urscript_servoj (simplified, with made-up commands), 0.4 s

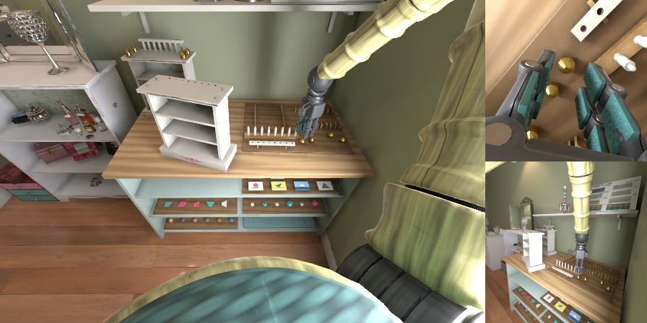R joints 151 35 -15 105 -34 -40 -95, 635 -570 84, -1 0 -100, 100 1 -1, 36. Torso joints 516. Base. Camera 123 -35 614, 62 -28 -73, -42 -91 0
servoj([2.6320, 0.6032, -0.2559, 1.8412, -0.5855, -0.7010, -1.6632])
rq_move(174)
set_torso([0.516])
set_base([0.000, 0.000, 0.0000])

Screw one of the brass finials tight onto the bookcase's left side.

servoj([2.6240, 0.6039, -0.2548, 1.8418, -0.5877, -0.6927, -1.6612])
set_base([0.000, 0.000, 0.0007])
